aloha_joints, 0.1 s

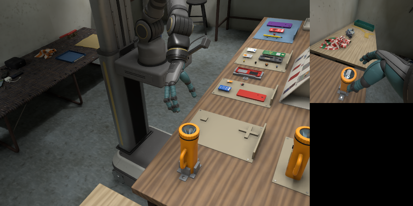R joints 4 25 -43 95 -5 26 71, 463 -379 1032, 45 -5 -89, -12 -99 0, 72, tips 12 -3 104, 20 81 106, 6 81 105. Torso joints 535. Camera 766 -883 1460, -51 63 -59, 81 58 -8
[0.074, 0.432, -0.759, 1.659, -0.085, 0.451, 1.243, 0.89, 0.012, -0.003, 0.104, 0.020, 0.081, 0.106, 0.006, 0.081, 0.105, 0.535]

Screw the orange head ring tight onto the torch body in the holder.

[0.073, 0.411, -0.758, 1.684, -0.084, 0.420, 1.239, 0.90, 0.013, -0.003, 0.104, 0.020, 0.081, 0.105, 0.006, 0.081, 0.105, 0.535]
